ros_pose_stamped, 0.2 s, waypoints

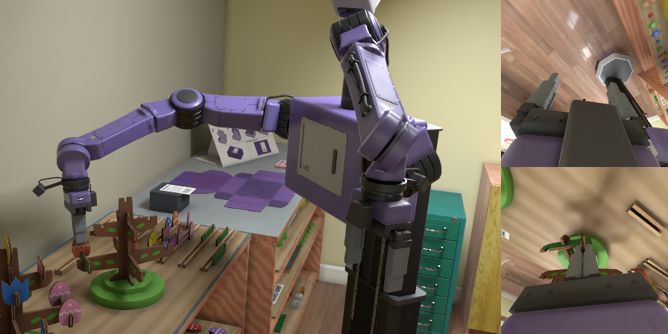R 640 -280 939, -3 16 -99, 1 -99 -16, 5. L 333 483 1149, 0 0 -100, 0 -100 0, 94. Base. Camera 922 1194 1560, -44 -86 -27, -90 44 6
right_pose: {position: {x: 0.6404, y: -0.2801, z: 0.9386}, orientation: {x: -0.997, y: -0.007, z: 0.017, w: 0.080}}
right_gripper: {position: 0.0054}
left_pose: {position: {x: 0.3325, y: 0.4834, z: 1.1494}, orientation: {x: -1.000, y: 0.000, z: 0.000, w: 0.000}}
left_gripper: {position: 0.0940}
base: {forward: 0.0000, left: 0.0000, turn_left: 0.000}

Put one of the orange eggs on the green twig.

right_pose: {position: {x: 0.6412, y: -0.2784, z: 0.9318}, orientation: {x: -0.997, y: -0.008, z: 0.021, w: 0.080}}
right_gripper: {position: 0.0000}
left_pose: {position: {x: 0.3340, y: 0.4830, z: 1.1496}, orientation: {x: -1.000, y: 0.000, z: 0.000, w: 0.000}}
